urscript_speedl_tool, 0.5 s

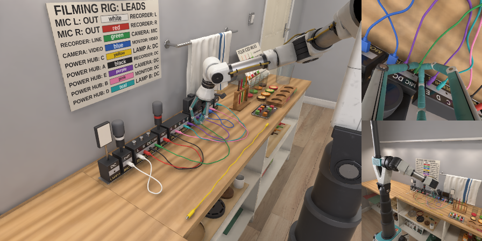R 84 562 1063, -18 98 13, -58 0 -82, 3, tips 0 -15 198, 4 2 199, -4 1 199. Base. Camera 600, 0 46 89, 100 0 0

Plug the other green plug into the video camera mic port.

speedl(in_tool([-0.009, 0.000, -0.010, 0.01, -0.20, 0.04]), a=5)
rq_move(234)
set_thumb([0.000, 0.000, 0.000])
set_index([0.000, 0.000, 0.000])
set_middle([0.000, 0.000, 0.000])
set_base([0.000, 0.000, 0.000])
